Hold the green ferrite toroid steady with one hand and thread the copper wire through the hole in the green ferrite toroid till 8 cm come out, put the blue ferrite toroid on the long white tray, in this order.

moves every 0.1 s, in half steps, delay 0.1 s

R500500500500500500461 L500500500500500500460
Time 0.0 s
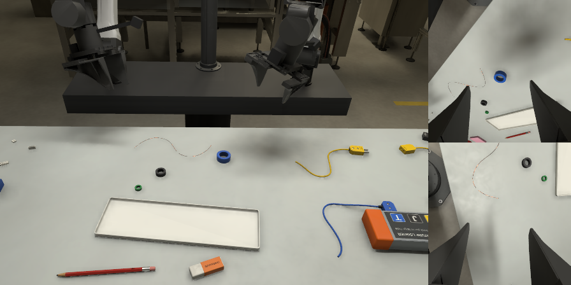C537 R443604439521592467475472407075 L535604436461592493572526436075

R503500493 L496506499500500500460
R507502483500498498500 L488516498498502498460
R514508460503496494500 L469532490493504497481
R522516435506494491500 L444546481487510495500
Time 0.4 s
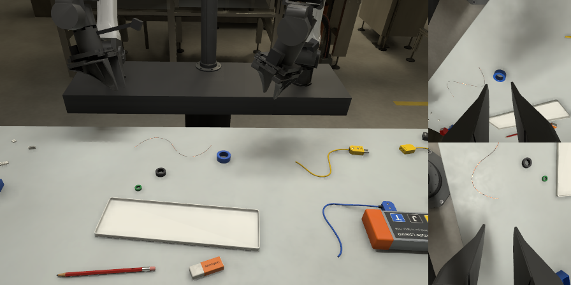C537 R444606437523592469475475406036 L532606435461592491571523434026

R533528413508492489500 L421558475480514496500
R540538398510492488500 L404568470474514497500
R541546392512490488500 L398572471474514499500
R541550392513488486500 L393574474473514501500
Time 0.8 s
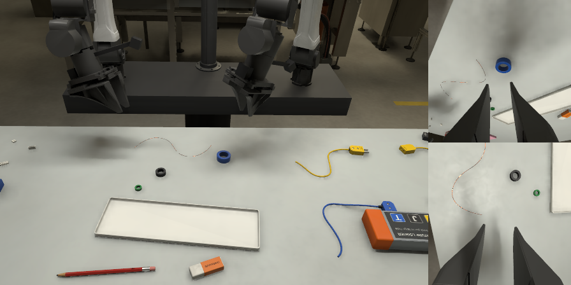C537 R450613418531592478479484404036 L514617429461589479565510424026

R542556394515488487500 L401574477477514504500
R543562400519490487500 L415574484481512505500
R539564414518492489500 L443562491487508504500
R532564429516492491500 L472548499
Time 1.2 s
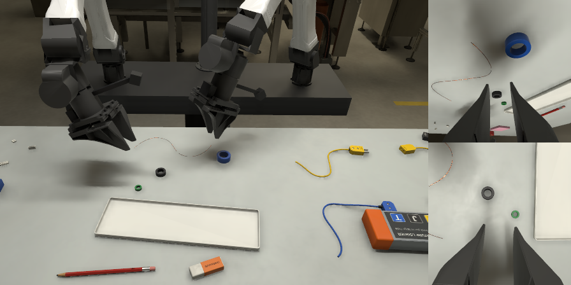C537 R457624398539591489484495401036 L497629424455584468558501419026

R521554453511494494500 L489530504
R513538472505496495500 L497520504500500498500
R508522487 L501514504
hold
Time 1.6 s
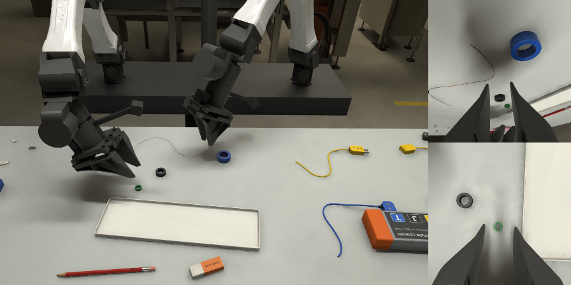C537 R460631391542591493486499401036 L496632424455583468558500418026

hold
hold
R500516502500500500500 L495516505502500500500
R495530505502502502500 L487522506504502503500
R494550509504502503500 L479534504503504507500
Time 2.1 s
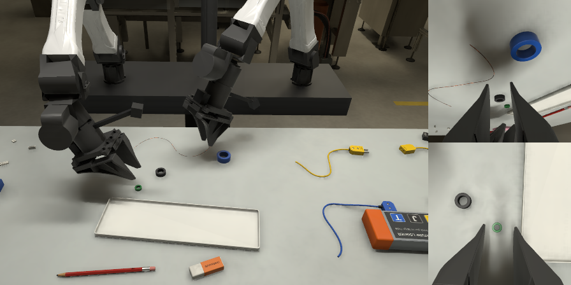C537 R459632390542590493485499401036 L495632424454583468558500418026

R493562507504504503500 L475544501500504508500
R495560507 L480542500
R495548505 L487538502
R495534505 L493530503
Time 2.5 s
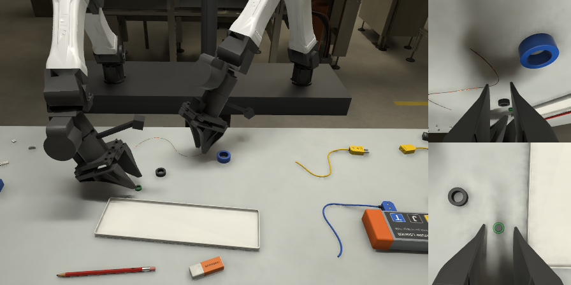C537 R459640391541591493484499401036 L491638423450581468556502417026

R495526503 L495524503
R495522505 L497522506
R495520503 L499522506
L499520508
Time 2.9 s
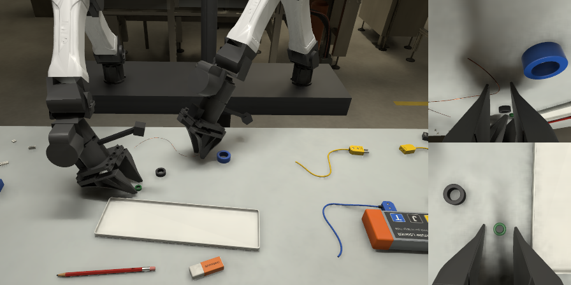C537 R459643391541591492484499401036 L491641422450581468556502417026

R495516505504502501475 L499520508502500500482
hold
L501522506
R495518503502500502494 L502522509503500496500
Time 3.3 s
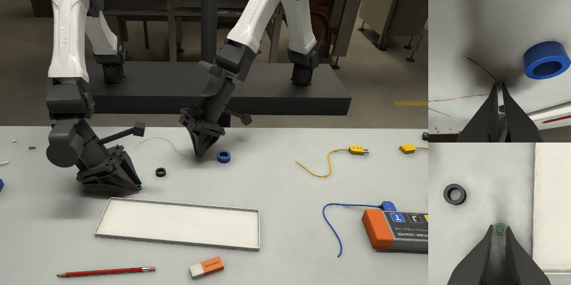C537 R459643391541591493484499401015 L490641422449580468556502417007

hold
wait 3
L502522509503500496497
hold
hold
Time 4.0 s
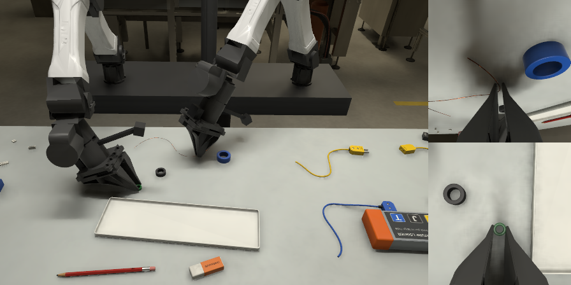C537 R459643391541591492484499401015 L490641422449580468556502417000

hold
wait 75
R496496501502502502500 L500500500500502500500
R496474501498498502500 L496480491498506502500
R494454511488476500500 L490468486493516503500
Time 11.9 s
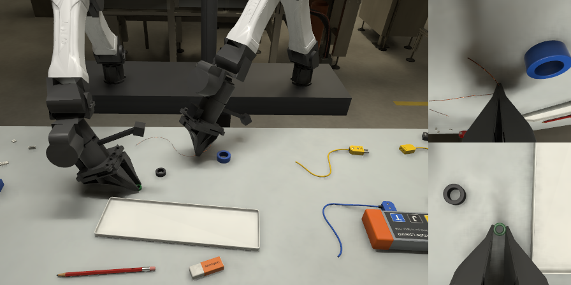C537 R459643391541591493484499401015 L490641422449580467556502417000

R496436520474448497500 L486458479491526504500
R496434530460418495500 L487466473489536504500
R497444540450400495500 L487480471487540504500
R497460557449392492500 L487492471487544504500
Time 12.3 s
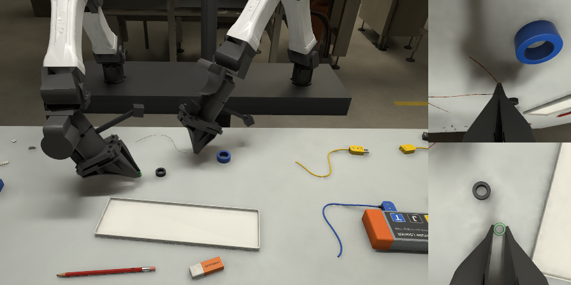C537 R458635398545589496525483405015 L489637420443578475538498408000

R498472567449390490500 L489502473487546502500
R498480567445388488500 L494508477490546500500
R498482567444388485500 L496510477490546500500
R500486565442390485500 L496510477490544500500
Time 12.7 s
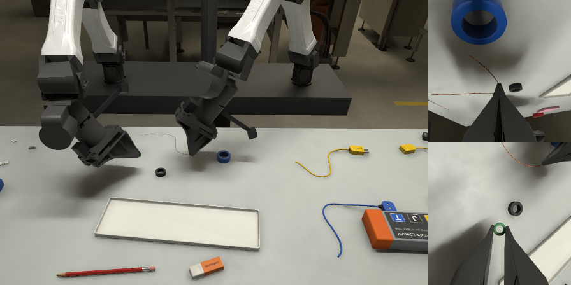C537 R457632411551586502579454459015 L486636414435575487508489401000

R502488564438392484500 L494506477489544502500
R502492564436396482500 L494504478489540502500
R500496565437396480500 L495506481491534502500
R500502565435396478500 L496506487496524501500
